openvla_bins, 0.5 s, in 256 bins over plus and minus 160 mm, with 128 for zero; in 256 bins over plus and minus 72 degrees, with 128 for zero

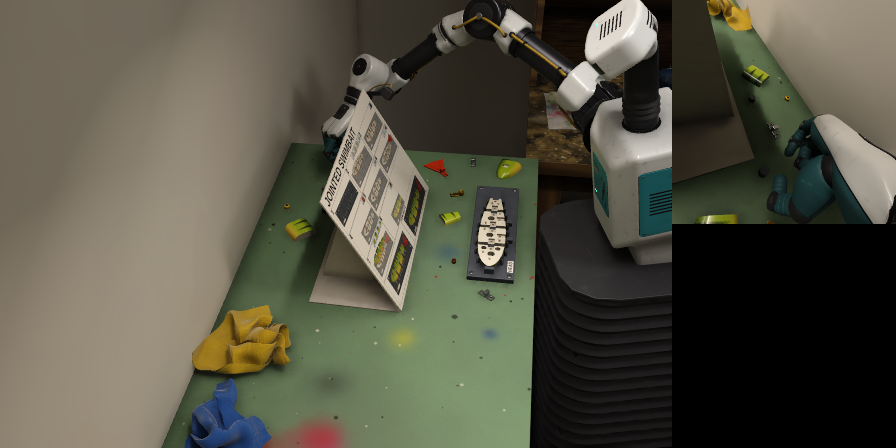R 22 -153 2080, 12 88 45, -84 33 -43, 13, tips 18 27 106, 17 67 108, 6 43 74, -10 40 66, -22 39 60. Base. Camera 1226, -5 -78 -63

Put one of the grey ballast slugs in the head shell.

135 152 136 128 128 128 37 128 128 128 128 128 128 128 128 128 128 128 128 128 128 128 128 128 128
